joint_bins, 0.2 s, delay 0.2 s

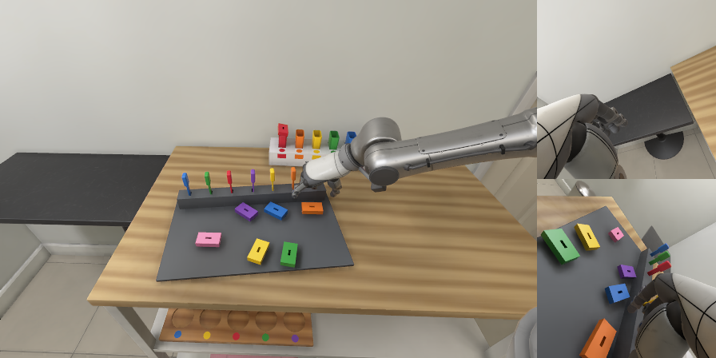R joints 79 88 -98 127 75 -24 -14, 581 -305 875, 29 -11 -95, 33 94 0, 60, tips 10 -1 133, 16 103 135, 7 47 80, -11 44 71. L joints 61 89 -31 129 82 -85 57, 562 353 1127, 0 0 -100, -100 0 0, 104, tips 9 10 133, 25 -112 135, 7 -113 135, -11 -113 131. Torso joints 639. Base. Head -18 39. Camera 136 -27 1349, 73 -24 -63, -31 -95 0

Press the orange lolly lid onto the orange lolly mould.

127 128 128 127 127 129 128 149 128 128 128 128 128 128 128 128 128 128 128 128 128 128 128 128 128 128 128 255 128 128 128 128 128 128 128 128 128 128 128 128 128 128 128 128 128 128
